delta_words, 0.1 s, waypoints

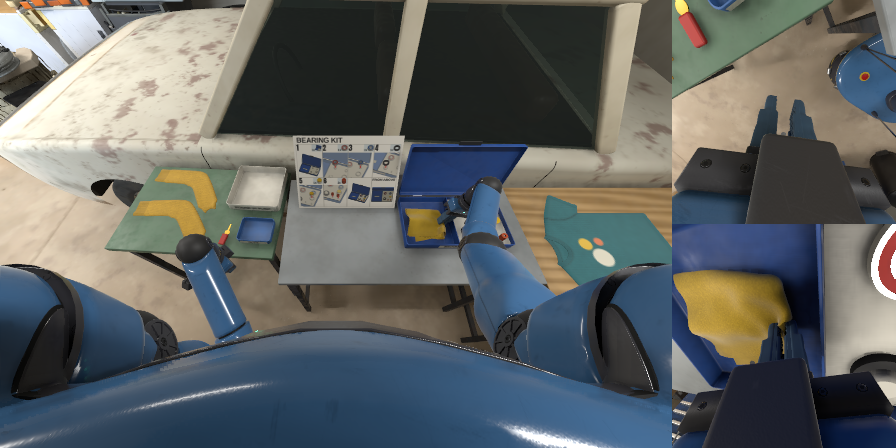R 440 797 475, -29 96 0, 96 29 0, 8. L -362 724 255, -8 98 16, 74 16 -65, 18. Base. Head 0 60. Camera 828, 0 87 50, 100 0 0

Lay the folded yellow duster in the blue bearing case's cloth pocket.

R up 3 open 16 L right 0 tipaway 0 B500500500 E497500
